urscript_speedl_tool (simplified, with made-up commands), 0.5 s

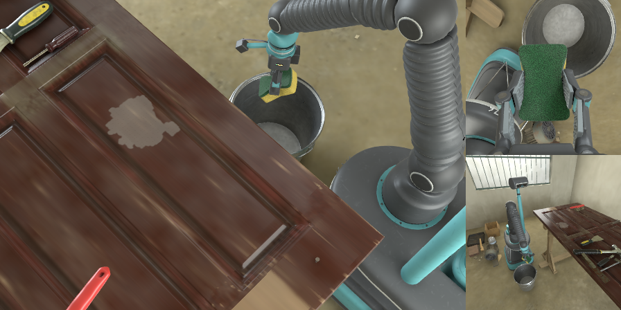R 162 1394 869, -1 99 -10, 9 10 99, 47. Camera 1892, 4 90 43, 100 -4 0

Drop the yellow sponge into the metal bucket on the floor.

speedl(in_tool([-0.035, 0.084, 0.201, -0.03, -0.11, 0.15]), a=5)
rq_move(133)
